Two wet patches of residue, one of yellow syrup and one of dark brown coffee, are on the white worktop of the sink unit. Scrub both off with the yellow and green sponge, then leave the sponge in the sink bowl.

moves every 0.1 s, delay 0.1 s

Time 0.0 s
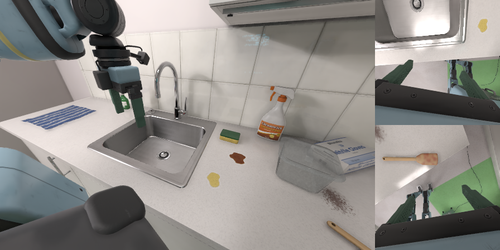C531 R618547223500600501575501434110e598498149 L458540324500600501575500434110e387506301

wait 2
L498501502500499499500
L496503505500498499500
L493505507501496498500
L491507510501495497500
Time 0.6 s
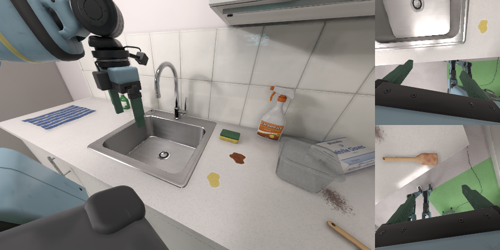C531 R618547223500600501575501434110e598498149 L457541325501600501576500435110e386507301

L490509512500494497500e490517502
L490512514500493496500e489519501
L490515515501492496500e489524504
L491517516500492496500
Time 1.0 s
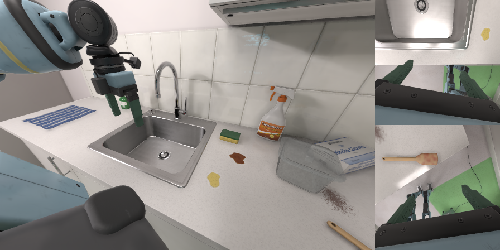C531 R617547223500600501575501434110e598498149 L453545330506600502582496443110e382515302

L494520517500493496500
L498522517500493496500e496533511
L502523516500494496500e500536515
L507524515501495497500e505534517
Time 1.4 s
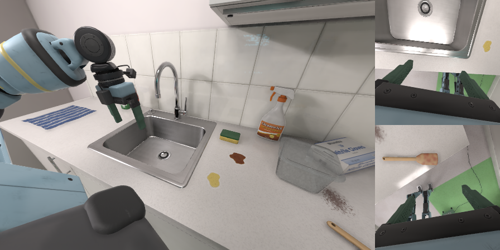C531 R618547223500600501575501434110e598498149 L450554337513599503587490452110e379528306

L513524515501496497500e508532518
L518522513501497498500e513529520
L522519512502498499500
L525517510503500499500e520523521
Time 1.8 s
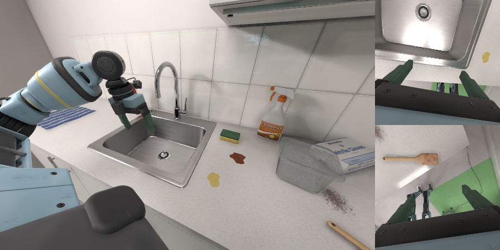C531 R618547223500600501575501434110e598498149 L455564344517598505590486458110e382543314

Re499498500 L527513509504501500500e521517520
L528510507505501501500e523511520
L532507506506501501500e527508521
L530504505506501501500e523505517
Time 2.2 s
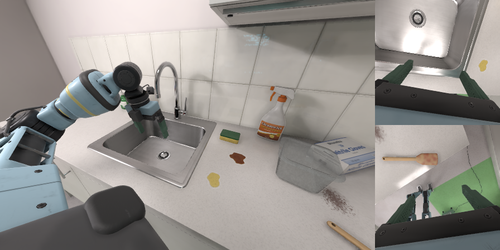C531 R618547223500600500575500434110e598498149 L464570348518598509590488458110e391551323

L525503504506502501500e522502514
L521501503506502501500e518500511
L519499502505501501500e515497509
L516498501504501500500
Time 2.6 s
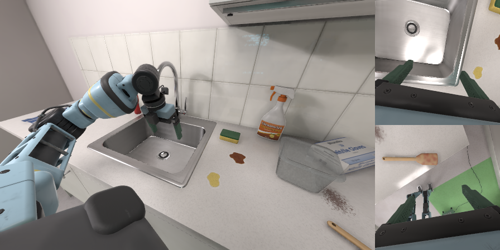C531 R617547223500600500575500434110e598498149 L477571350516597517589494455110e401552329

L511499501504501500500
L506500500
L503500500
hold
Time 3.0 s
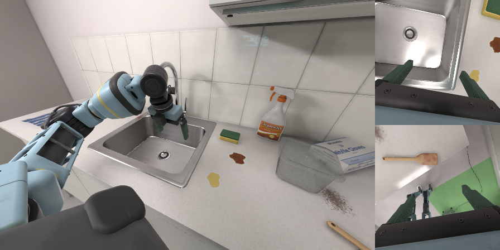C531 R618547223500600500575500434110e598498149 L483571351515596523588497453110e406552332

hold
L501500500
L506500502
L513501506
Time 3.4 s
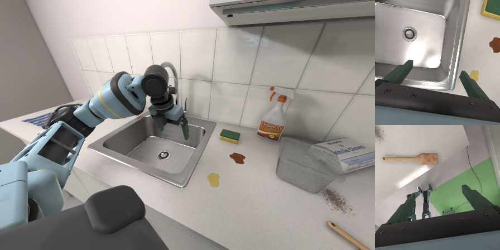C531 R618547223500600501575501434110e598498149 L484571351515596523588497453110e406552332

L526503511500500501500
L538505515501500501500e538502514
L546506517
L549506519
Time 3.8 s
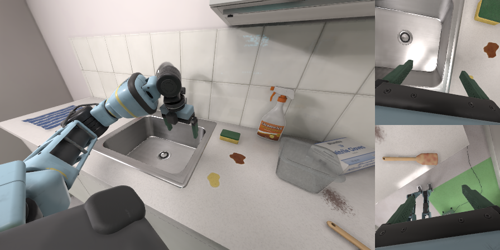C531 R618547223500600501575500434110e598498149 L494572355514596523588498453110e417553337

L550506520501499500500
L550506520501499501500
L550506520
L550507520e547495498
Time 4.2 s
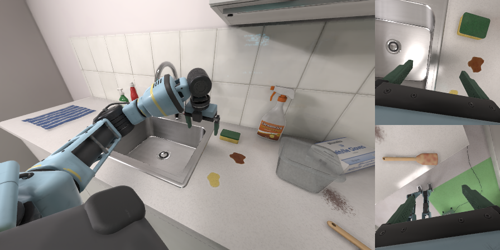C531 R617547223500600501575500434110e598498149 L516575364513596523589499454110e440554340

L549510519
L548511520501500500500
L545514518
L540514516502499500500
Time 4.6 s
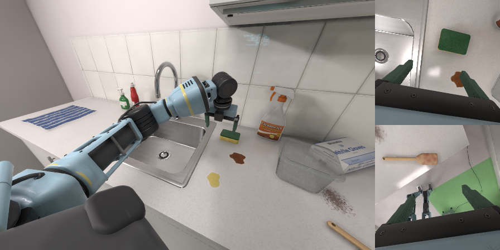C531 R618547223500600501575500434110e598498149 L537579373512596523589500454110e461552339

L529512512
L518507508
L508503504
hold
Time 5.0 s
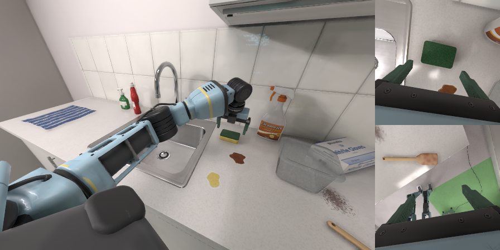C531 R617547223500600501575500434110e598498149 L550584378511596525589501455110e476551334

hold
L500504503
L501509507
L503515510
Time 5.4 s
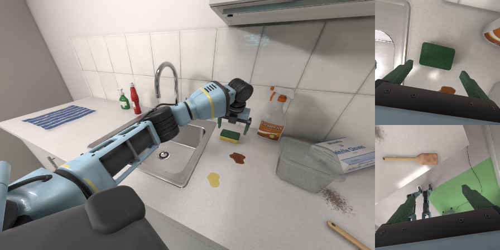C531 R618547223500600501575501434110e598498149 L551585379512596525589501455110e477551334

L504519512500499499500
L504520510
L503520507
L503517505
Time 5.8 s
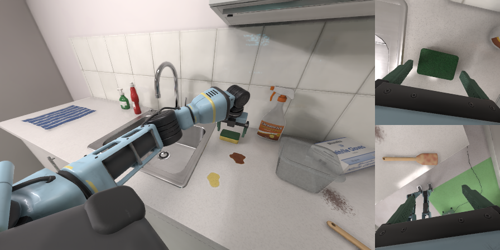C531 R618547223500600501575501434110e598498149 L552592384512596525590500456110e480554332

L502512503
L500506501
hold
hold
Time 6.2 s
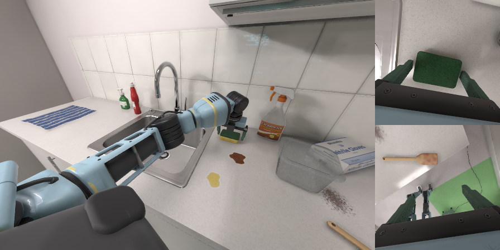C531 R618547223500600501575501434110e598498149 L553598385512596525590500456110e481556331

L500500500500500500460
L500500500500500500460
L500500500500500500469
hold
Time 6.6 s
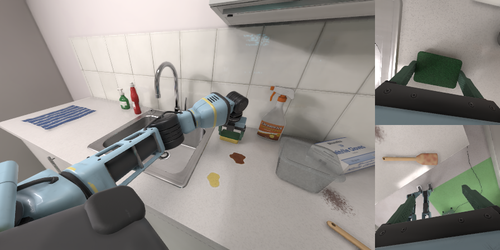C531 R618547223500600501575501434110e598498149 L553598385512596525590500456086e481556331

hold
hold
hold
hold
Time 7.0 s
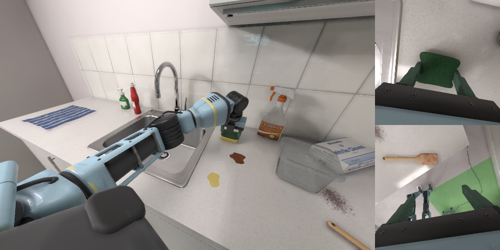C531 R618547223500600501575501434110e598498149 L553598385512596525590500456070e481556331

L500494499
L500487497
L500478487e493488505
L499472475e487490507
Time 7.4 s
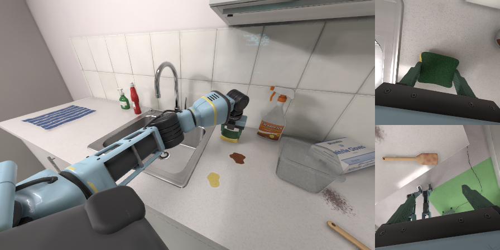C531 R618547223500600501575501434110e598498149 L553595384512596525590500456070e481555331

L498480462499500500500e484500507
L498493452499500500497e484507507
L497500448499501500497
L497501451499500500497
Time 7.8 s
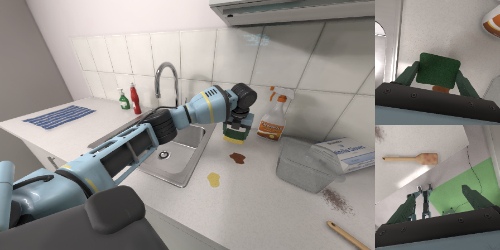C531 R618547223500600501575501434110e598498149 L553587369513596525590500456083e474554335

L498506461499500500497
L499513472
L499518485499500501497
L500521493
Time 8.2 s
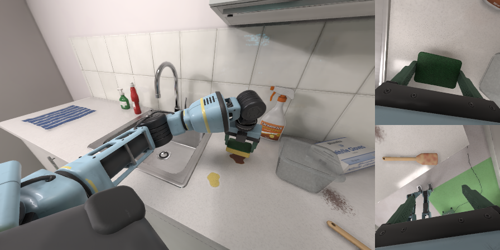C531 R617547223500600501575501434110e598498149 L552589352513596525589499455091e471559335

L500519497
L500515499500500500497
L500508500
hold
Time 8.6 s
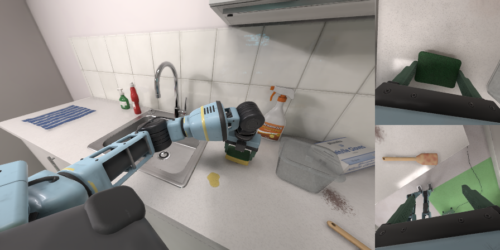C531 R617547223500600501575501434110e598498149 L552597350512596524590500455087e471563335

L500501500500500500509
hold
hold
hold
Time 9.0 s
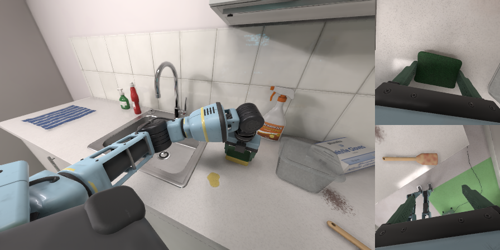C531 R617547223500600501575501434110e598498149 L552598350512596524590500455087e470563335

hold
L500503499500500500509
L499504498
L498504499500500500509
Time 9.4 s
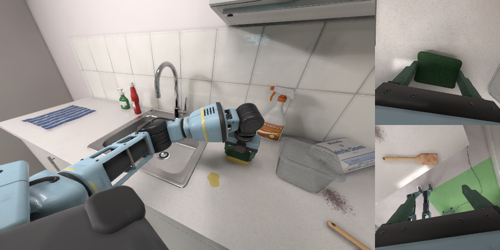C531 R617547223500600501575501434110e598498149 L552598350512596524590500455087e470563335

L498503501
L499502503
L501502506500500500509
L504502507
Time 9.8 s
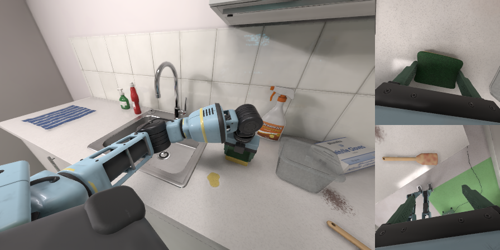C531 R617547223500600501575501434110e598498149 L551599350513596524590500455086e470564335

L507502507500500500509
L509502501
L507502494e507498498
L502501487e501498500
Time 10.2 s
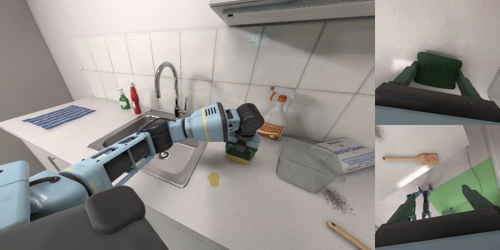C531 R618547223500600501575500434110e598498149 L554599352512596524590500455085e472563334

L496501482500500500509
L488502483
L484502489
L485502502
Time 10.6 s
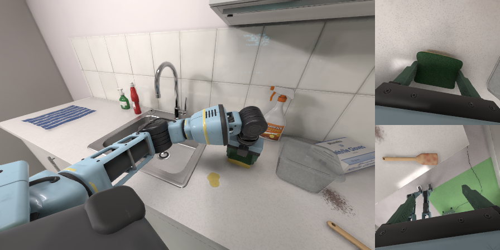C531 R618547223500600501575501434110e598498149 L552599346513596525590500455085e470564335

L491502515
L500502523
L510501525
L517501519
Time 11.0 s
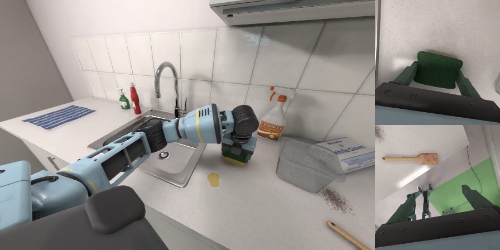C531 R618547223500600501575501434110e598498149 L548599350512596524589500455085e467564336

L520501510
L516502496
L509501485
L499501478
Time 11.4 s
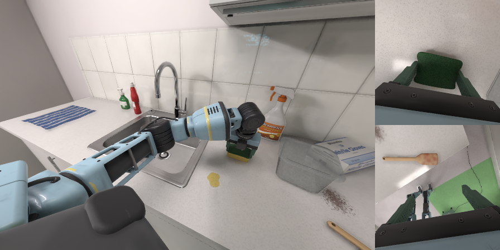C531 R617547223500600501575500434110e598498149 L555599354512596524590500456085e474563334

L491502475e491503503
L484502481e484501506
L481501490e483503506
L484502504e484502505
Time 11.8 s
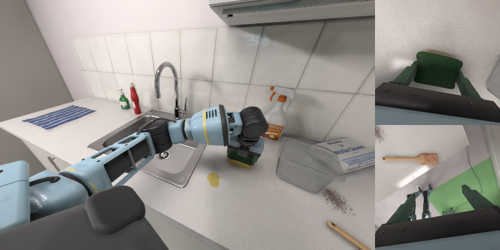C531 R618547223500600501575501434110e598498149 L552599345513596525590500455085e470563335

L491502515e490500503
L502501520
L510502519
L509501512
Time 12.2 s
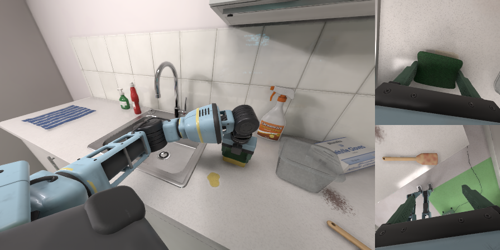C531 R617547223500600501575501434110e598498149 L549599349512596524590500455085e467563336

L504502505
hold
hold
L500496500
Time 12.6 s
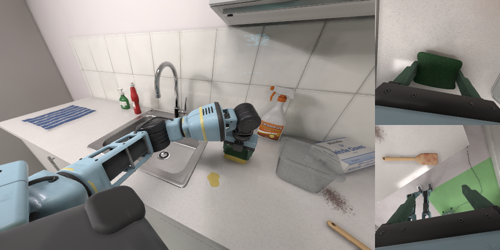C531 R617547223500600501575500434110e598498149 L551599352512596525590500456085e469563336

L498489498
L493479493
L486473487500500500509
L477479478e482492506
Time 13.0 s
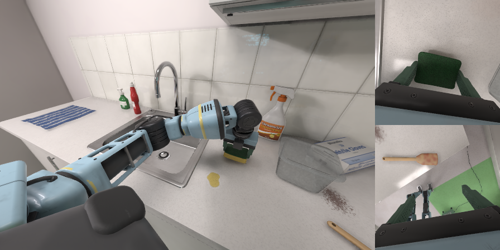C531 R617547223500600500575500434110e598498149 L549594351512596525590500456085e468561336

L469491469e473490508
L465498466500500500509e468485509
L464500465e470488507
L465501466499500501509e476493504
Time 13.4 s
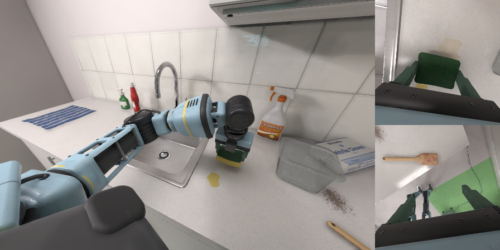C531 R618547223500600500575501434110e598498149 L537588338513596526589500455084e458556339

L468502468e478490503
L476508476499500500509e482493502
L484513484499500500500
L491518491499500501509
